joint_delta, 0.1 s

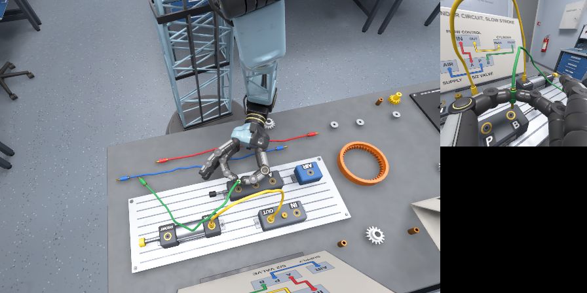R joints 12 80 15 120 33 -102 88, 666 -132 118, 76 -62 -21, -63 -77 0, 4, tips 0 -16 158, 30 98 174, 0 12 161, -30 98 174. Torso joints 773. Base. Camera 906 -273 781, -48 18 -86, 37 93 -2

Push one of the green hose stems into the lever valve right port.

R499506499495499500501496t500519487i500498501m500471478r500498502 B500500500
